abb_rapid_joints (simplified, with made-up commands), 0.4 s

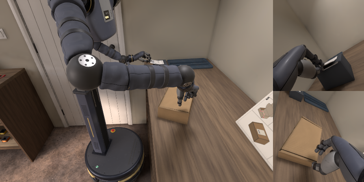R joints 44 51 -65 88 94 -48 -48, 508 -198 1006, -3 6 -100, 37 93 5, 28, tips 15 25 124, 24 69 126, 6 68 125, -10 40 66, -21 39 59. L joints -46 1 18 96 14 39 2, 274 395 957, 77 29 -57, -54 -20 -82, 0, tips 15 -39 124, 24 -50 126, 6 -52 124, -10 -40 63, -21 -39 56. Torso joints 927. Base. Camera 442 -782 1439, -20 81 -55, 98 21 -5
T_ROB_R: MoveAbsJ [44.1,50.6,-65.0,88.4,93.8,-48.1,-47.8], v10, fine, tool0;
T_ROB_R: g_MoveTo 28.1;
T_ROB_R: Set_thumb [15.2,25.3,124.1];
T_ROB_R: Set_index [23.5,68.7,125.7];
T_ROB_R: Set_middle [6.0,68.2,125.4];
T_ROB_R: Set_ring [-9.6,40.0,66.3];
T_ROB_R: Set_little [-20.7,39.2,59.2];
T_ROB_L: MoveAbsJ [-45.9,0.8,18.0,96.4,13.9,38.9,2.3], v10, fine, tool0;
T_ROB_L: g_MoveTo 0.0;
T_ROB_L: Set_thumb [15.2,-38.9,124.3];
T_ROB_L: Set_index [23.8,-50.4,125.7];
T_ROB_L: Set_middle [5.6,-52.0,124.0];
T_ROB_L: Set_ring [-9.7,-40.3,62.5];
T_ROB_L: Set_little [-21.3,-39.4,56.4];
Set_torso [927.3];
Set_base [0.0,0.0,0.0];

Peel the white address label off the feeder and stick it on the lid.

T_ROB_R: MoveAbsJ [44.1,50.5,-65.0,88.3,93.8,-48.1,-47.9], v10, fine, tool0;
T_ROB_R: g_MoveTo 28.0;
T_ROB_R: Set_thumb [15.3,25.2,124.5];
T_ROB_R: Set_index [23.6,68.1,125.9];
T_ROB_R: Set_middle [6.0,68.4,125.5];
T_ROB_R: Set_ring [-9.6,40.1,66.5];
T_ROB_R: Set_little [-21.2,39.2,59.2];
T_ROB_L: MoveAbsJ [-51.7,-0.5,20.0,109.3,15.0,31.7,2.2], v150, fine, tool0;
T_ROB_L: Set_thumb [16.0,-51.2,120.0];
T_ROB_L: Set_index [22.0,-44.1,122.7];
T_ROB_L: Set_middle [5.7,-47.0,121.5];
T_ROB_L: Set_ring [-9.7,-41.3,60.5];
T_ROB_L: Set_little [-21.4,-40.6,54.1];
